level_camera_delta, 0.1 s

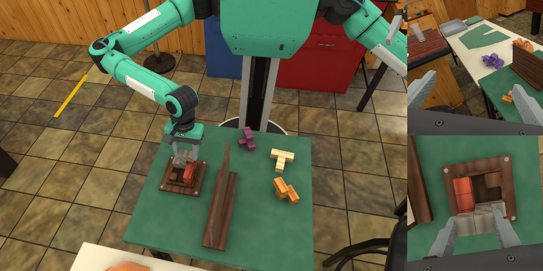R -99 722 500, -4 98 -18, -98 0 21, 50. L 457 358 535, -53 34 -78, -69 36 62, 110. Base. Camera 1723, -5 78 62, 100 6 0

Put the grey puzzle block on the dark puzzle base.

R500506500500500500490 L500500500500500500500
